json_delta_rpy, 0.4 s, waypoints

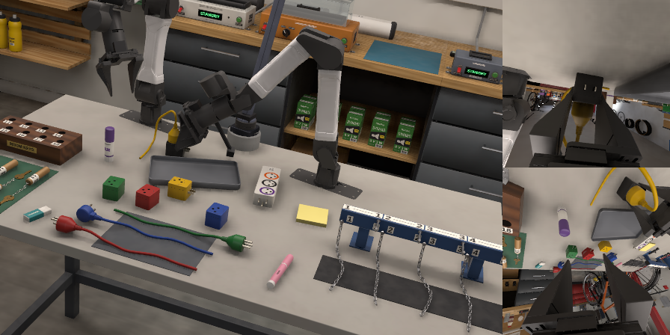R 316 -220 194, 20 46 -86, -80 59 12, 54. L 191 -101 31, 30 -75 -58, 93 36 1, 39. Camera 1614 781 819, -81 -37 -45, -47 87 13

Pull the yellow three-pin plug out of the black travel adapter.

{"right": {"position": {"x": -59.4, "y": 39.7, "z": -29.8}, "rotation": {"roll": 7.2, "pitch": -8.5, "yaw": 29.4}}, "left": {"position": {"x": 0.2, "y": -1.4, "z": 0.1}, "rotation": {"roll": -0.1, "pitch": 0.0, "yaw": -0.1}, "grip": 0.39}}
